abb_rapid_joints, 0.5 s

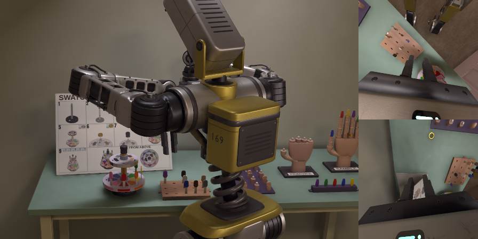R joints 81 46 -70 87 -98 103 141, 500 -260 232, 0 0 -100, -98 20 0, 24. L joints 96 11 -101 108 103 -78 -85, 298 -25 176, -18 0 -98, -2 100 0, 24. Torso joints 433. Base. Camera -931 851 774, 76 -57 -31, -59 -81 3
T_ROB_R: MoveAbsJ [80.6,45.6,-69.5,86.9,-97.6,103.4,140.8], vmax, fine, tool0;
T_ROB_R: g_MoveTo 23.8;
T_ROB_L: MoveAbsJ [96.3,10.8,-100.9,107.6,103.4,-78.0,-85.0], vmax, fine, tool0;
T_ROB_L: g_MoveTo 23.9;
Set_torso [433.4];
Set_base [0.0,0.0,0.0];

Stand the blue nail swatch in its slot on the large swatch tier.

T_ROB_R: MoveAbsJ [80.8,45.5,-69.5,86.8,-97.5,103.6,140.8], vmax, fine, tool0;
T_ROB_L: MoveAbsJ [86.9,-4.3,-108.3,98.1,93.7,-75.5,-108.1], vmax, fine, tool0;
Set_torso [431.3];
Set_base [-0.1,0.0,0.0];
